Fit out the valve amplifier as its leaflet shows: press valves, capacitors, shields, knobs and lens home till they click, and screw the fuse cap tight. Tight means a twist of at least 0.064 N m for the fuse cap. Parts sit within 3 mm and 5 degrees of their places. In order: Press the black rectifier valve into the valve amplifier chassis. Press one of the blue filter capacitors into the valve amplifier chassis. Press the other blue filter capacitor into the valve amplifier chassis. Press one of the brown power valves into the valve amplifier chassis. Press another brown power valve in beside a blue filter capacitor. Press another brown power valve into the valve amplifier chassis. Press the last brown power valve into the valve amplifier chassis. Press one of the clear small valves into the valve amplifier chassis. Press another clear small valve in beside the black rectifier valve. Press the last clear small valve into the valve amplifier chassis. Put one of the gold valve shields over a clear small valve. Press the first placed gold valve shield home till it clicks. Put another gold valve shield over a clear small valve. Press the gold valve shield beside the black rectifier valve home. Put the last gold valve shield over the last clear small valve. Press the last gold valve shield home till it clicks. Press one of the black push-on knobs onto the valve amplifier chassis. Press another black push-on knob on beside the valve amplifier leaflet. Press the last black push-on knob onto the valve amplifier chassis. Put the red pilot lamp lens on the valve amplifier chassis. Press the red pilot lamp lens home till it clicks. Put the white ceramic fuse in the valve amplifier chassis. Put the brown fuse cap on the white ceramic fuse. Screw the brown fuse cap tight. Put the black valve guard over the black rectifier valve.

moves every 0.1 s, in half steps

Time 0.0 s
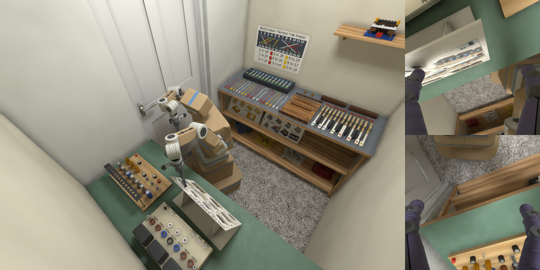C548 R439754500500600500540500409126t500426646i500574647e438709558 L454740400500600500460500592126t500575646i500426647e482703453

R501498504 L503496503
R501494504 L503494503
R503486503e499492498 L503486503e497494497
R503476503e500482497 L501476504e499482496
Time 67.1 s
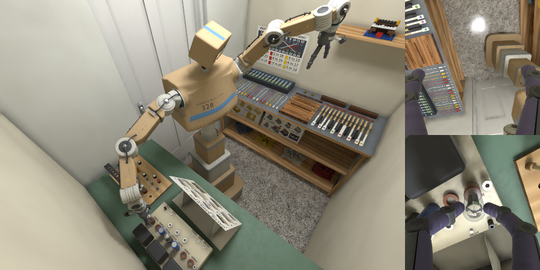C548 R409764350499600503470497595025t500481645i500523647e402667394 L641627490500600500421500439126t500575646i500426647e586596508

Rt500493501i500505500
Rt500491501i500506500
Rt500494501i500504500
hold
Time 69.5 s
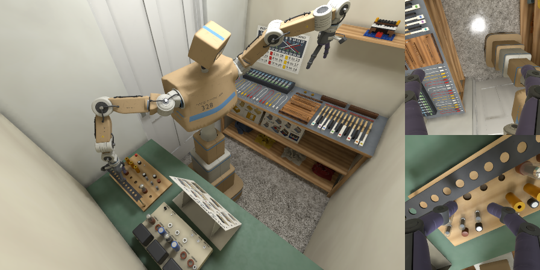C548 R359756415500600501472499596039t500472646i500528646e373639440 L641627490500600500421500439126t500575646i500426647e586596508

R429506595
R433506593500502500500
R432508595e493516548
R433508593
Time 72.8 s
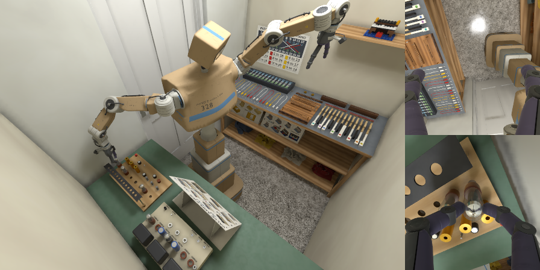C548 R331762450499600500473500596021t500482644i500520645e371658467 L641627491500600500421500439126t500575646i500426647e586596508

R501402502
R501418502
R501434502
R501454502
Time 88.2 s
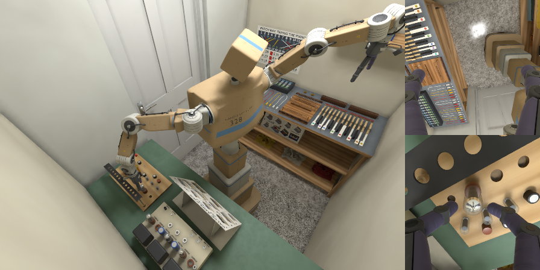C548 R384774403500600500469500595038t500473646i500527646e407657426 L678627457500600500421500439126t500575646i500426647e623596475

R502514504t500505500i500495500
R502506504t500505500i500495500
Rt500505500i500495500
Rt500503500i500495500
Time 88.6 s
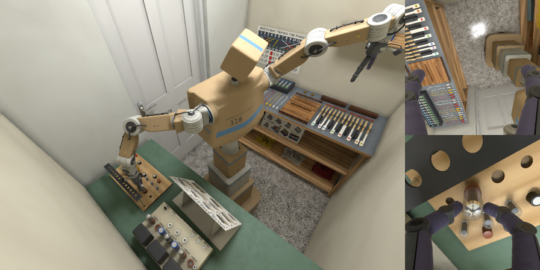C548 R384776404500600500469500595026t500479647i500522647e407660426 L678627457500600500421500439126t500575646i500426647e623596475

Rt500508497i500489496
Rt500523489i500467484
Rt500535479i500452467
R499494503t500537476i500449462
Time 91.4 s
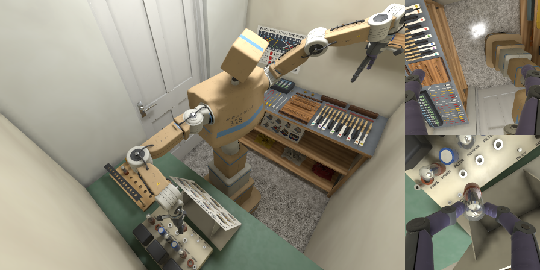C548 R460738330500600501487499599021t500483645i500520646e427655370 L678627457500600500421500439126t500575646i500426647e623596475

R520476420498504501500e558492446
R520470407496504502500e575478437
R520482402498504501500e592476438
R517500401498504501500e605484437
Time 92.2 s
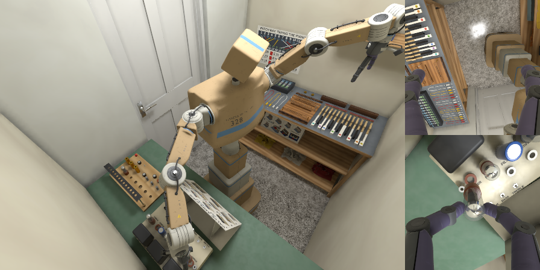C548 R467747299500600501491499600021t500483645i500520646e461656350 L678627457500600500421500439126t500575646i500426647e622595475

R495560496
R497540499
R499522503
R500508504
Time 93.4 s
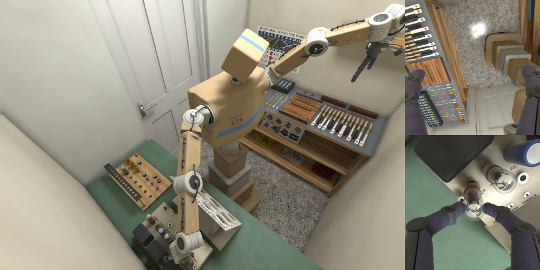C548 R466760298499600503491497600021t500483645i500520646e475670350 L678627457500600500421500439126t500575646i500426647e622595475

R499516507
R499516507
R501518506
R500520504
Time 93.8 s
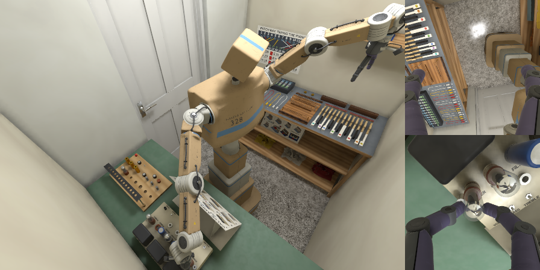C548 R466763298499600503491497600021t500483645i500520645e476673350 L678627458500600500421500439126t500575646i500426647e622595475

R500520504500500500500
R497516504
Rt500535478i500449464
hold
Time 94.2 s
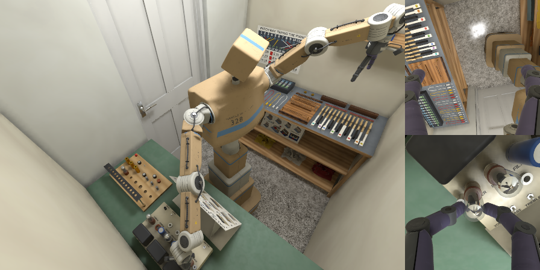C548 R466764298499600503492497600021t500483644i500521645e477675351 L678627458500600500421500439126t500575646i500426647e623595475

hold
R496506506t500519492i500469487
R496500506t500499500i500499500
R496498505t500498500i500501500
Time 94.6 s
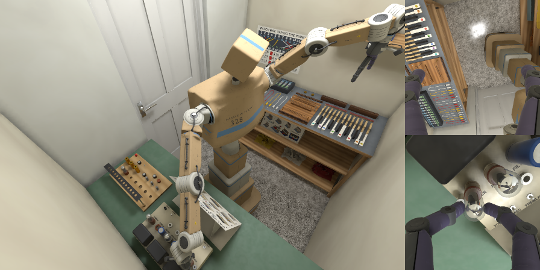C548 R466763298499600503491497600024t500482644i500523646e477674351 L678627457500600500421500439126t500575646i500426647e623596475

R496494506t500496500i500503500
Rt500493501i500504500
Rt500491501i500505500
R501494506t500494501i500503500
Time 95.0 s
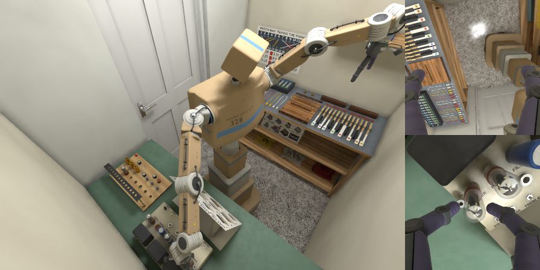C548 R466763298499600503491497600037t500474645i500527646e476673350 L678627457500600500421500439126t500575646i500426647e622595475

Rt500497501
hold
Ri500500501
hold
R500494509
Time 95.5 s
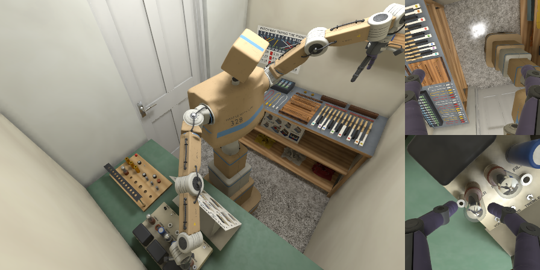C548 R466763298499600503491497600040t500472646i500528647e476674350 L678627457500600500421500439126t500575646i500426647e622595475

R501494511
hold
hold
R499494507
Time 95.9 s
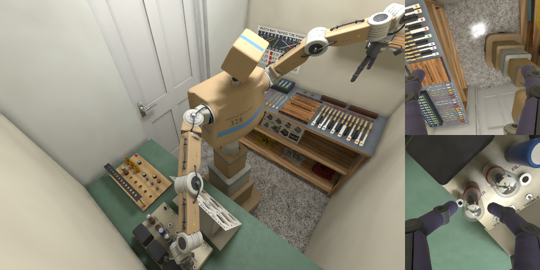C548 R466763298499600503491497600040t500472646i500528647e476673350 L678627457500600500421500439126t500575646i500426647e622595475

hold
R501492506
R501484506
R500470504e504488495
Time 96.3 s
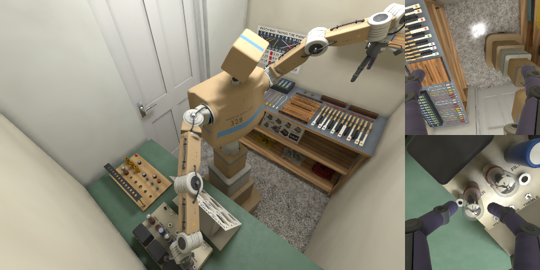C548 R466762298499600503491497600040t500472646i500528647e475672350 L678627457500600500421500439126t500575646i500426647e622595475

R499452507
R502442508
R501446511
R500456509
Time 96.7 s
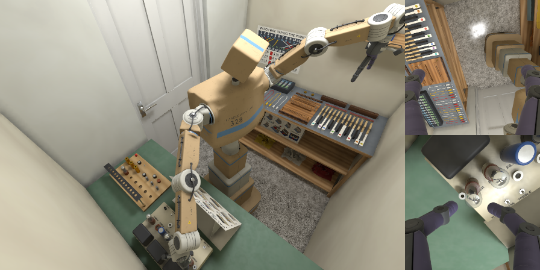C548 R466752298499600502491498600040t500472646i500528647e473665349 L678627457500600500421500439126t500575646i500426647e622595475

R500470509
R502482508
R502490508
hold
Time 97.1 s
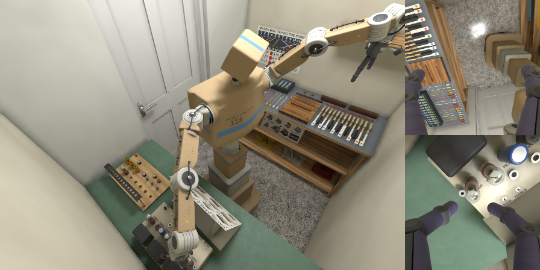C548 R466749298499600503491497600040t500472646i500528647e472663348 L678627457500600500421500439126t500575646i500426647e622595475

hold
hold
B494499500
B480496500
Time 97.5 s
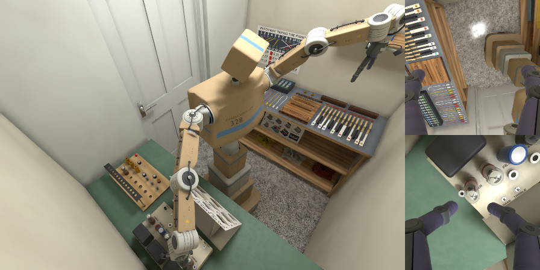C548 R465749299499600503491497600040t500472646i500528647e472663349 L678627458500600500421500439126t500575646i500426647e622595476

B465493500
B453491500
B446490501
B446490501
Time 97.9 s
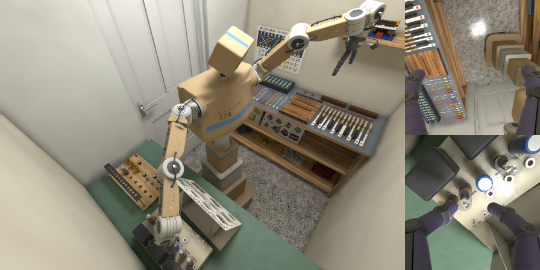C548 R449748312500600503491497600040t500472646i500528647e457662361 L661626473501600500421500439126t500575646i500426647e607594489

R507498510 B450491500
R509498504 B461493500
B475495500
hold
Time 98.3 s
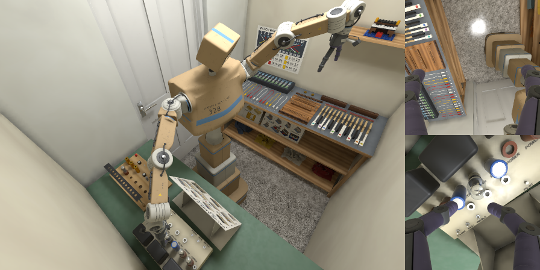C548 R439748323500600503491497600040t500472646i500528647e446663372 L651627482500600500421500439126t500575646i500426647e597596499

hold
hold
hold
hold
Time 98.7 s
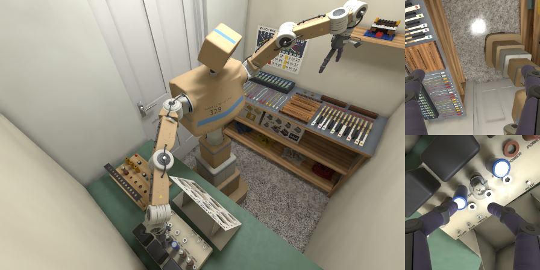C548 R440749321499600503491497600040t500472646i500528647e445663372 L652627481500600500421500439126t500575646i500426647e596596499

hold
hold
hold
hold
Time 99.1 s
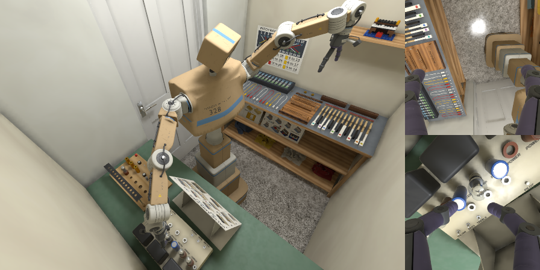C548 R440749322499600503491497600040t500472646i500528647e445663372 L651627481500600500421500439126t500575646i500426647e596595499

hold
R489498519
R479498533e425482511
R460500554500498500500e387476526
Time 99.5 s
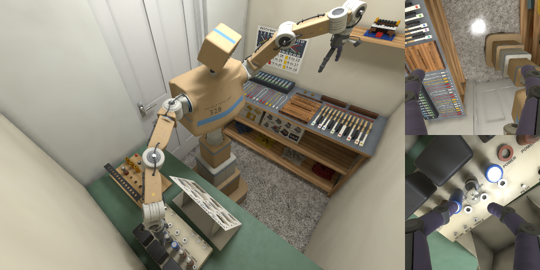C548 R437749325499600503491497600040t500472646i500528647e437661373 L651627481500600500421500439126t500575646i500426647e595595499

R449500571499496498500
R440502585499494498500
R435502589499494498500
R434504592502494499500
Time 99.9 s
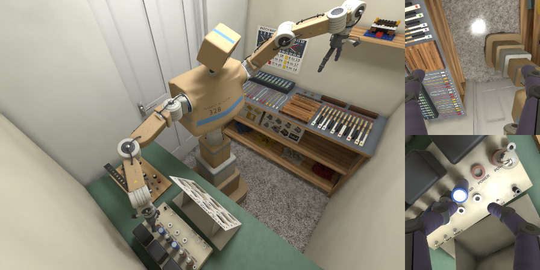C548 R424750341499600501488499599040t500472646i500528647e411658384 L651627481500600500421500439126t500575646i500426647e596596499

R434504590502494499500
R433504588
R433506588499496498500
R433506588499494498500
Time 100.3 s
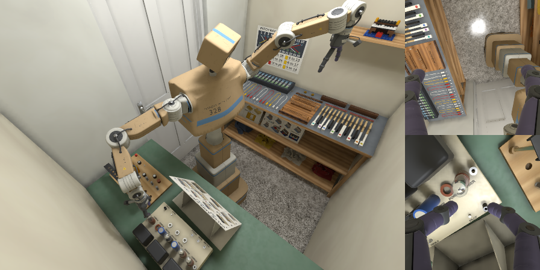C548 R409752359499600501484499599040t500472646i500528647e395656400 L651627481500600500421500439126t500575646i500426647e596596499

R433506588
R434508587502496499500
R433510588502494499500
R434510585500494500500e470490574
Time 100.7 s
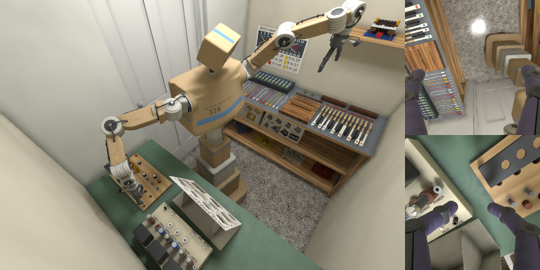C548 R395754376500600502480498598040t500472646i500528647e386652415 L651627481500600500421500439126t500575646i500426647e596596499

R434508585500496500500
R433510588499496498500
R433510588499496498500
R433510588498496501500e490488564
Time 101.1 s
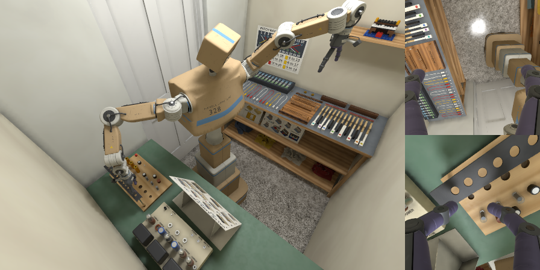C548 R381757394500600501477499597040t500472646i500528647e382649431 L651627481500600500421500439126t500575646i500426647e596596499

R435508585498494501500e492494564
R432508586500494500500e496496558
R432510586500496500500
R433510588500496500500
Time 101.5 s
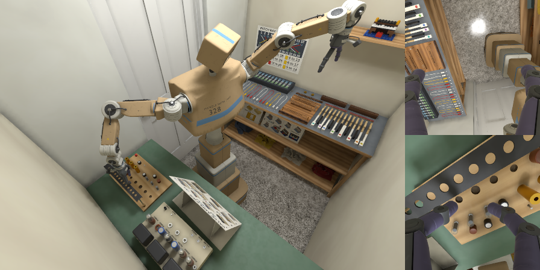C548 R367760411500600501474499597040t500472646i500528647e381648443 L651627481500600500421500439126t500575646i500426647e596596499

R433510588498496501500
R432512586498496501500e501510542
R434514583498496501500e501522538
R436516582500494500500e500528531
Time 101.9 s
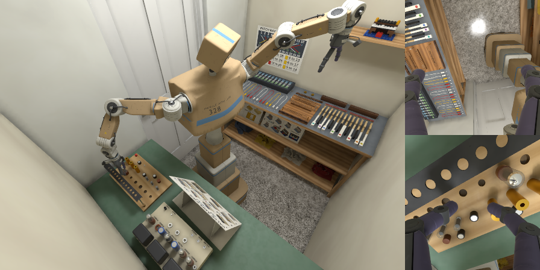C548 R352763428500600500471500596040t500472646i500528647e381650451 L651627481500600500421500439126t500575646i500426647e597596499

R442516576
R455514561500496500500
R464514548
R477512530499498503500
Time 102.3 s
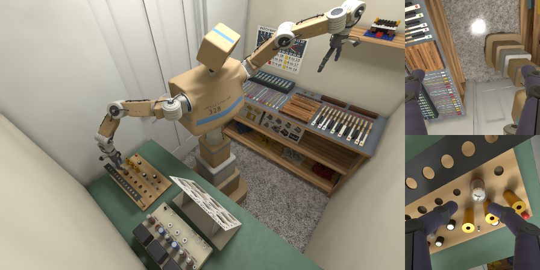C548 R343767440501600500468500595040t500472646i500528647e381656453 L651627481500600500421500439126t500575646i500426647e596596499

R487510518
hold
R500500504
hold
hold
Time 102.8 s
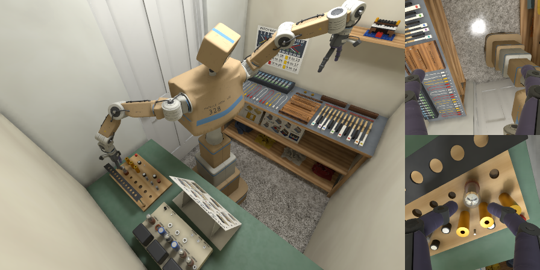C548 R342768441500600500468500595040t500472646i500528647e381658454 L651627481500600500421500439126t500575646i500426647e596596499

hold
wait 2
R502498499
hold
R500498500
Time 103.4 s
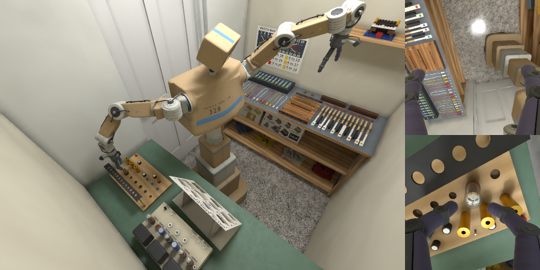C548 R342768441500600500468500595040t500472646i500528647e381658454 L651627481500600500421500439126t500575646i500426647e596596499

hold
hold
R501506502
R501518502
R501528502
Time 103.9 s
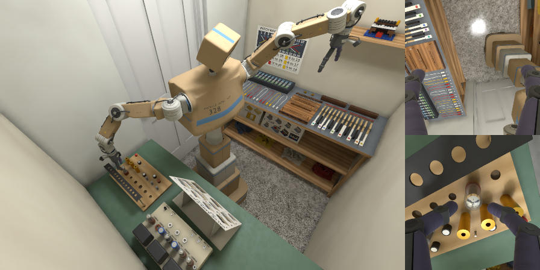C548 R342770441500600500468500595040t500472646i500528647e381661454 L651627481500600500421500439126t500575646i500426647e596596499

R499530503t500505500i500494500
R501524502
R501516502t500505500i500494500
Rt500505500i500494499
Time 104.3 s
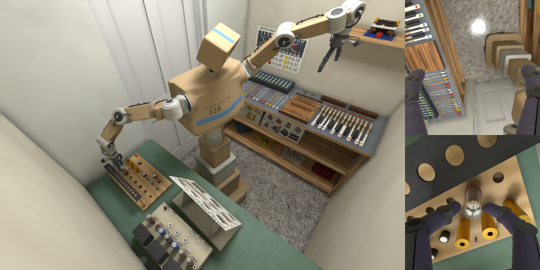C548 R342776441500600500468500595029t500477646i500523647e382668453 L651627481500600500421500439126t500575646i500426647e596596499

Rt500505500i500494499
Rt500501500i500499500
Rt500514494i500477491
Rt500528486i500458476
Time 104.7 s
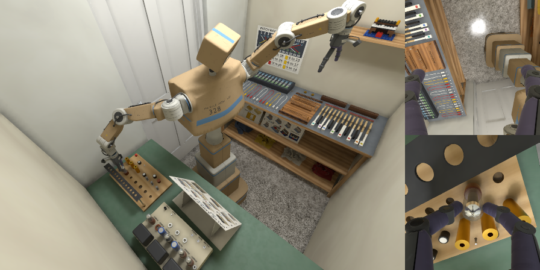C548 R342776441500600500468500595024t500480646i500520647e382668453 L651627481500600500421500439126t500575646i500426647e596596499

Rt500538477i500448461
R501494502
R501482502i500448461
R504464503
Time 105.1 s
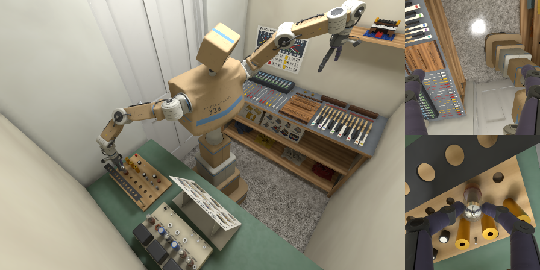C548 R342775441500600500468500595021t500481645i500519646e382667454 L651627481500600500421500439126t500575646i500426647e596596499

R517440503e498448535
R534418501499502498500
R555410497500502500500e507398541
R573418494e510380515
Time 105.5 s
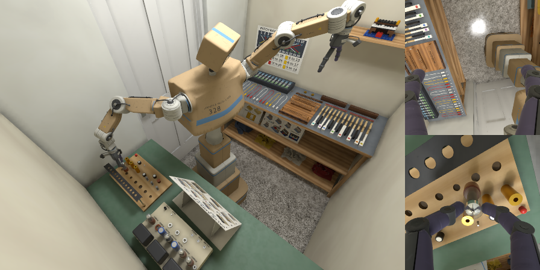C548 R348761440499600500469500595021t500482645i500519646e383652462 L651627481500600500421500439126t500575646i500426647e596596499

R596438489499502498500e512388494
R609458485498504496500e514410484
R613476479498506496500e511434474
R613482474e509446455
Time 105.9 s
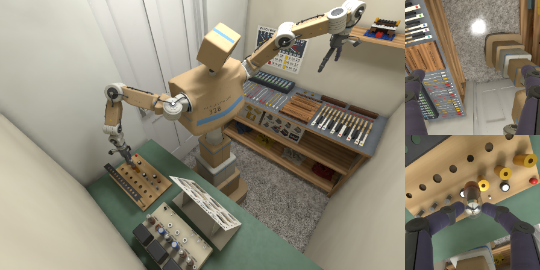C548 R368751437499600500471500596021t500482645i500519646e385632459 L651627481500600500421500439126t500575646i500426647e596596498

R610486469499504498500e505454435
R606486462499504498500e505462417
R604484454499506498500e506474414
R602484448501506497500
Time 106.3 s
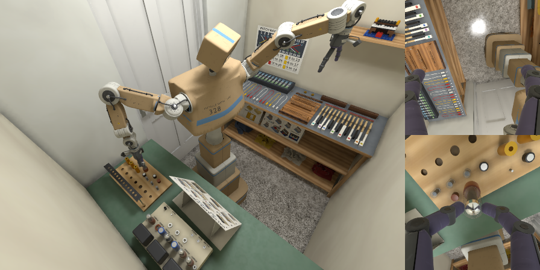C548 R391748429499600500474500597021t500482645i500519646e387624443 L651627481500600500421500439126t500575646i500426647e596596498

R593484439499506498500
R584484431499504498500
R574484420499504498500
R566484413499506498500
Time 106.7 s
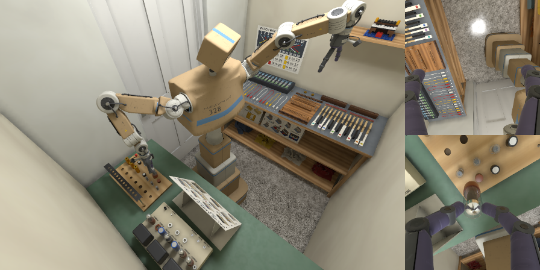C548 R409745414500600500477500597021t500482645i500519646e388625428 L651627481500600500421500439126t500575646i500426647e596596499

R555482405499506498500
R546482400500506500500e509532442
R536482394
R528484392498504501500
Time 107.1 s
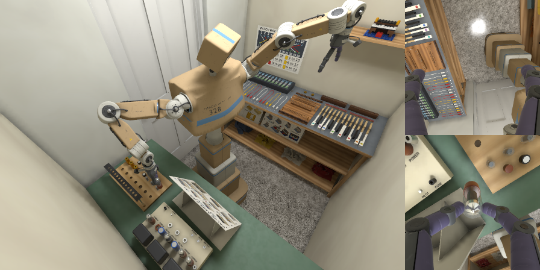C548 R419742393500600501481499598021t500482645i500519646e390631415 L651627481500600500421500439126t500575646i500426647e596596499

R517484393498504501500
R508484388498506501500
R500486390
R496486390498504501500
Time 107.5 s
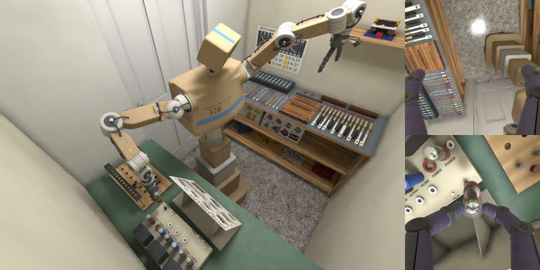C548 R421740369500600501484499599021t500482645i500519646e393640405 L651627481500600500421500439126t500575646i500426647e596596499

R490486388498504501500
R487494395498504501500
R487528417
R489560443
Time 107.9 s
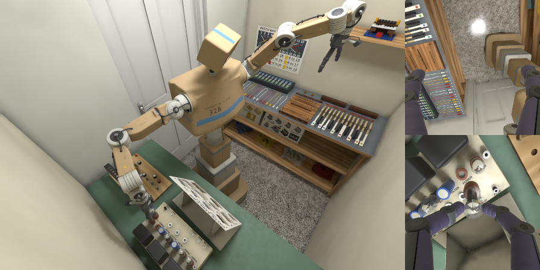C548 R419741348501600501487499599021t500482645i500519646e400655394 L651627481500600500421500439126t500575646i500426647e596596499

R491568464497500504500
R494558479
R495540489
R495524496
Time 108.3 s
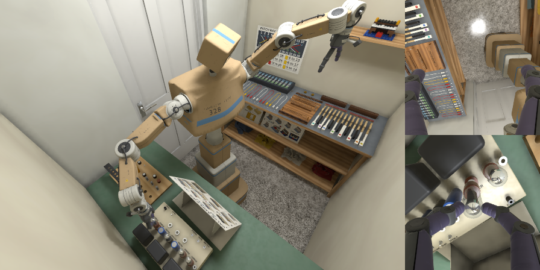C548 R418753342501600501488499599021t500482645i500519646e406665390 L651627481500600500421500439126t500575646i500426647e596596499

R498510501
R499502503
hold
hold
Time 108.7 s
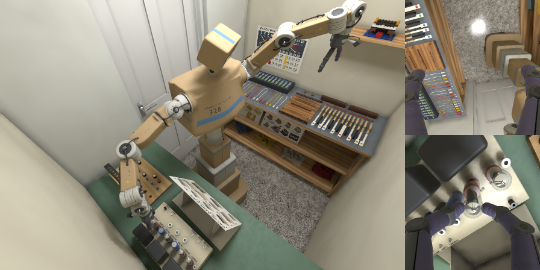C548 R418755341500600500487500599021t500482645i500519646e406666389 L651627481500600500421500439126t500575646i500426647e596596499

hold
hold
hold
R498494505
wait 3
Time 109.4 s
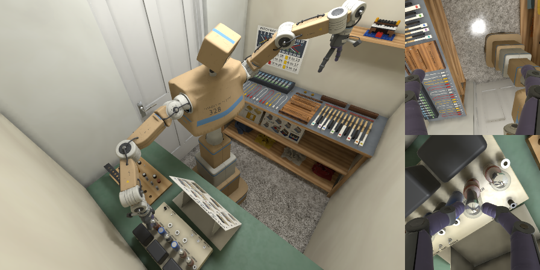C548 R418755342500600500487500599021t500482645i500519646e406666390 L651627481500600500421500439126t500575646i500426647e596596499

R499502503503500496500
R499508503506500495500
R502512504
R502514504504500498500
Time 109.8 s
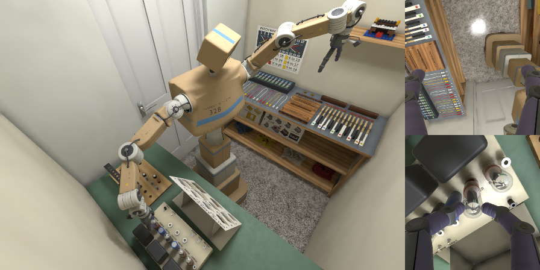C548 R418757342502600503487497599021t500482645i500519646e409668388 L651627481500600500421500439126t500575646i500426647e596596499

R500516504
R500514504
R500514504
R500518504
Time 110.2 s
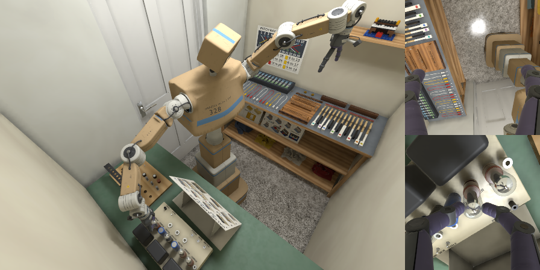C548 R417760342503600504487496599021t500482644i500520646e411670387 L651627481500600500421500439126t500575646i500426647e596596499

R500520504t500535480
R500522504
R502520504500500500500t500535479i500448462
hold
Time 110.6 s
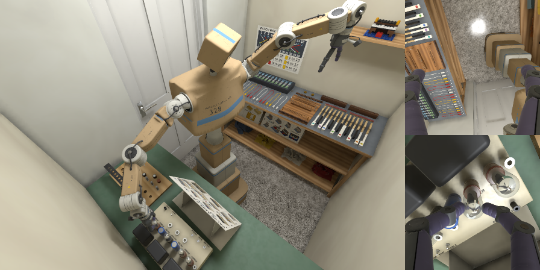C548 R418762341503600504488497599021t500482644i500520646e411671387 L652627481500600500421500439126t500575646i500426647e596596499

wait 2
R498508505t500519492i500469486
R498502505t500500501i500499500
R497498504t500498500i500502500
R499496503t500497500i500503500
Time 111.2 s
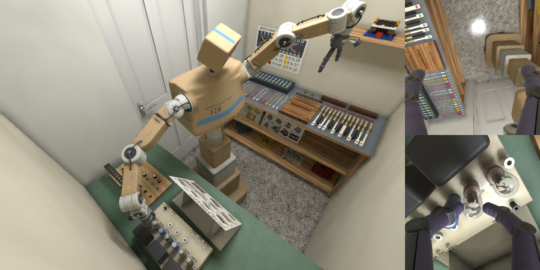C548 R418761341503600504487496599025t500480645i500522647e411671387 L651627481500600500421500439126t500575646i500426647e596596499

Rt500493500i500506500
R501494506t500492501i500506500
R501494506t500495501
Rt500498501i500502500
